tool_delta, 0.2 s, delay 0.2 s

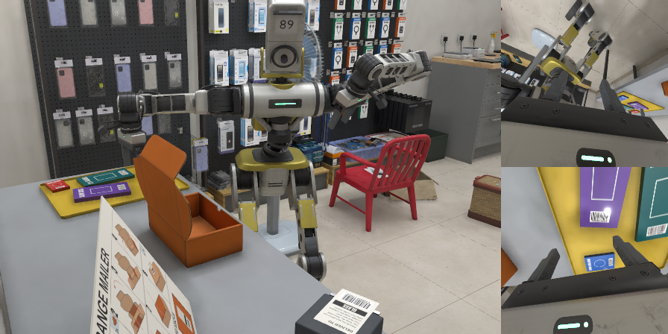R -370 508 1387, 1 100 0, -61 1 79, 100. L 278 353 1390, -27 87 41, -71 11 -69, 60. Base. Camera 602, 0 34 94, 100 -1 0

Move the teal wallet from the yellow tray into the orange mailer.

R526621513499500501500 L500500500 B500500500
